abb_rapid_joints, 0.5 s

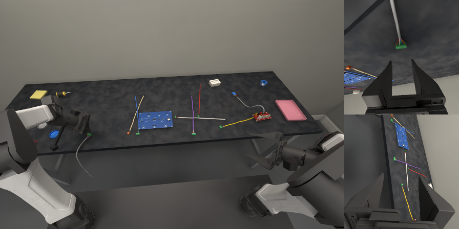R joints -62 -10 134 85 33 10, 235 -316 1015, 62 62 -48, 73 -23 65, 75. L joints -21 23 107 27 68 -43, 459 416 858, 47 -22 -85, 45 89 2, 42. Head -5 52. Camera 29 -6 1499, 61 -5 -79, -9 -100 0
T_ROB_R: MoveAbsJ [-62.1,-10.3,133.6,85.1,32.9,9.6], vmax, fine, tool0;
T_ROB_R: g_MoveTo 75.0;
T_ROB_L: MoveAbsJ [-21.1,22.5,107.1,27.4,68.0,-43.4], vmax, fine, tool0;
T_ROB_L: g_MoveTo 42.0;
Set_head [-4.9,52.2];

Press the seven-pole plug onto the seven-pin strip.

T_ROB_L: MoveAbsJ [-21.5,25.6,106.9,25.9,68.1,-41.6], vmax, fine, tool0;
